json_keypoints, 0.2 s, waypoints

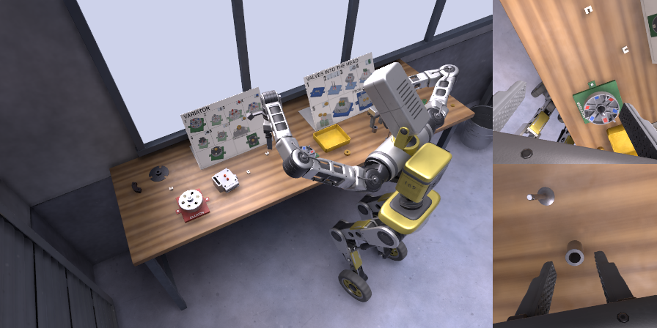R 301 -276 60, -1 0 -100, 24 97 0, 46. L 471 308 285, 0 0 -100, 61 -80 0, 110. Base. Camera -298 1018 1371, 52 -38 -77, -67 -74 -9
{"right": {"points": [301.6, -275.4, 180.2, 292.8, -307.6, 60.3, 309.0, -243.5, 60.1]}, "left": {"points": [471.6, 307.7, 405.4, 510.8, 256.0, 285.4, 432.1, 359.5, 285.5]}, "base": [0.0, 0.0, 0.000]}

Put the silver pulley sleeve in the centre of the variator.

{"right": {"points": [300.6, -275.7, 164.2, 291.9, -307.9, 44.3, 308.0, -243.8, 44.1]}}
